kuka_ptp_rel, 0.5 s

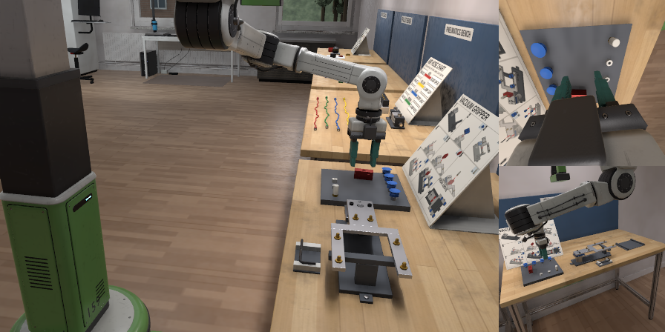R joints -86 77 102 92 -77 -79 73, 703 281 106, 0 -1 -100, -99 -15 0, 46. Torso joints 540. Base. Camera 583 -906 528, -16 92 -36, 98 18 2

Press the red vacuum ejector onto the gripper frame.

PTP_REL {A1 0.95, A2 -3.28, A3 -4.43, A4 -15.97, A5 0.81, A6 -0.37, A7 -39.59}
